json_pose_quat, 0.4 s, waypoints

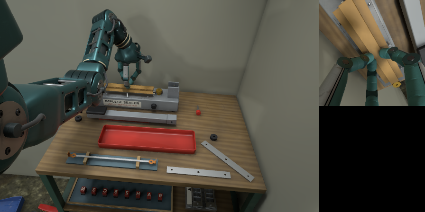R 647 -105 95, -7 1 -100, -43 90 4, 8, tips 0 -5 152, 21 12 152, -7 4 153. Base. Camera -88 -204 574, 78 -3 -63, 0 -100 4
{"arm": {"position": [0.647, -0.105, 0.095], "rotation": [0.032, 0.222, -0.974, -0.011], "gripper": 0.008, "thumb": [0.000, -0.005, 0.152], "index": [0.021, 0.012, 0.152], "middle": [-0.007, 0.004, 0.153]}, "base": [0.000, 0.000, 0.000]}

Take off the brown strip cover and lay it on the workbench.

{"arm": {"position": [0.639, -0.131, 0.137], "gripper": 0.000, "thumb": [0.000, 0.006, 0.146], "index": [0.007, 0.004, 0.145], "middle": [0.010, -0.005, 0.142]}}
